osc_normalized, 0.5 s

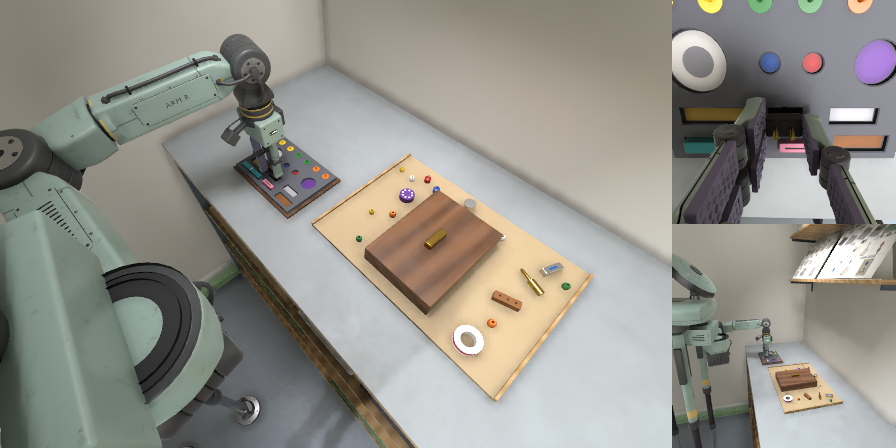R 520 359 53, 0 0 -100, 11 -99 0, 27. Base. Camera 330 -181 587, 32 48 -81, 81 -59 -3

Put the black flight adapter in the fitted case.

[0.004, -0.002, -0.075, -0.006, -0.013, 0.001, 1.00, 0.000, 0.000, 0.000]
